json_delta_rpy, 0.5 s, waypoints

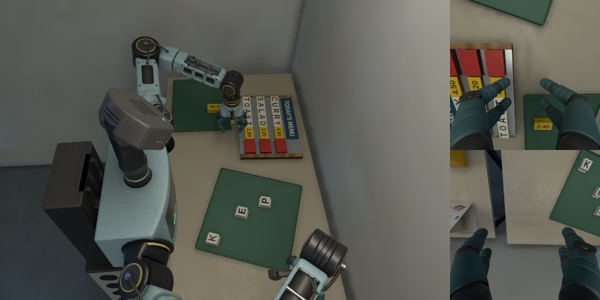R 426 -262 302, 0 0 -100, 0 100 0, 112, tips 19 -66 131, 19 66 131, -19 66 131, -19 -66 131. L 326 409 115, 1 0 -100, -100 6 -1, 46, tips 19 31 131, 19 -31 131, -19 -31 131, -19 31 131. Base. Camera 225 -491 1162, 5 60 -80, 100 -8 0

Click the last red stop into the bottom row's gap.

{"right": {"position": {"x": 0.4, "y": -0.5, "z": -0.2}, "rotation": {"roll": -0.1, "pitch": -0.1, "yaw": 0.0}, "thumb": {"thumb_x": 0.0, "thumb_y": 0.1, "thumb_z": 0.0}, "index": {"index_x": 0.0, "index_y": -0.1, "index_z": 0.0}, "middle": {"middle_x": 0.0, "middle_y": -0.1, "middle_z": 0.0}, "ring": {"ring_x": 0.0, "ring_y": 0.1, "ring_z": 0.0}}, "left": {"position": {"x": -39.0, "y": 18.3, "z": 6.6}, "rotation": {"roll": -0.2, "pitch": 0.6, "yaw": 0.1}, "grip": 0.40, "thumb": {"thumb_x": 0.0, "thumb_y": -0.8, "thumb_z": -0.2}, "index": {"index_x": 0.0, "index_y": -0.1, "index_z": 0.0}, "middle": {"middle_x": 0.0, "middle_y": -0.2, "middle_z": 0.0}, "ring": {"ring_x": 0.0, "ring_y": -0.5, "ring_z": 0.0}}}
